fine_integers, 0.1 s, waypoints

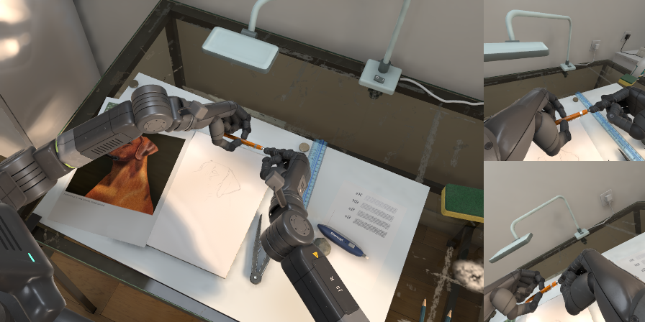R 584 -154 127, 45 79 -42, 87 -49 0, 0, tips 21 44 81, 17 47 124, 6 44 74, -10 40 67, -22 38 59. L 599 -92 105, -9 -64 -77, -99 13 0, 0, tips 16 -36 106, 19 -54 108, 6 -45 62, -10 -43 56, -22 -42 51. Camera 65 -330 1019, 46 21 -86, 41 -91 0
58435,-15428,12705,-19636,-11419,-12534,0,2084,4378,8058,1724,4742,12438,593,4368,7441,-982,4024,6650,-2224,3844,5930,59935,-9233,10515,16813,-19174,6068,0,1586,-3554,10586,1873,-5437,10796,644,-4516,6231,-993,-4304,5574,-2188,-4197,5116

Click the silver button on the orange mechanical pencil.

58229,-16367,12835,-19698,-11425,-12461,0,2141,4369,7984,1646,4735,12475,606,4367,7532,-984,4023,6640,-2222,3844,5921,59846,-9468,10594,16711,-19330,6006,0,2007,-4845,9882,2151,-4257,10066,644,-4521,6227,-1004,-4330,5550,-2151,-4201,5129
